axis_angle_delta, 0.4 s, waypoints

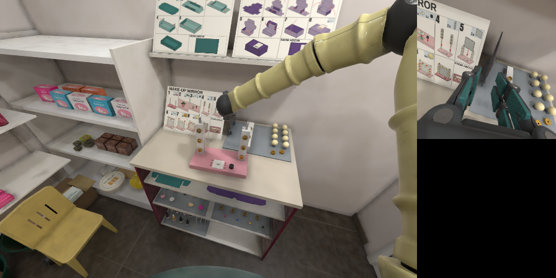R 903 -64 238, 79 -12 -61, -17 -99 -3, 32. Base. Camera 136 4 678, 78 4 -63, 5 -100 0

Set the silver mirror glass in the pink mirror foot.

position: 15.5 -4.6 -0.2; rotation: 0.21 0.95 -0.22 19.2
base: 0.0 0.0 0.0
